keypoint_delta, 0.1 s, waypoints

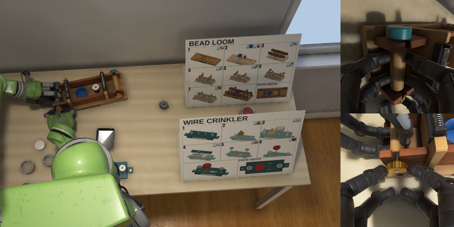R -433 1436 569, -27 75 60, 96 14 25, 29, tips 19 -23 147, 18 23 146, -18 12 143, -18 -11 143. L -452 1423 642, 64 75 16, 73 -66 18, 15, tips 19 16 145, 18 -15 145, -18 -15 145, -18 16 145. Base. Camera 1469, 0 93 37, 100 0 0

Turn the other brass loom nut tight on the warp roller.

R463502493590512525574472519t499505500i500495500m500505503r500495503 L516493502462535490478511494t500480491i500527487m500527487r500469484 B500500500
